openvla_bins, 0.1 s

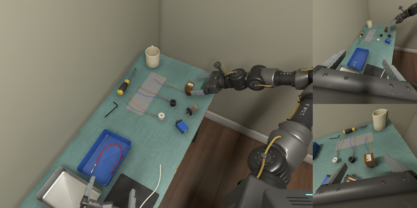R 201 -98 1158, -75 4 66, 43 -73 54, 110. L -124 238 669, 0 -47 89, 90 38 20, 110. Camera 1033, 0 -54 -84

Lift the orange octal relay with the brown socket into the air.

131 130 134 130 128 128 255 128 128 128 128 128 128 255
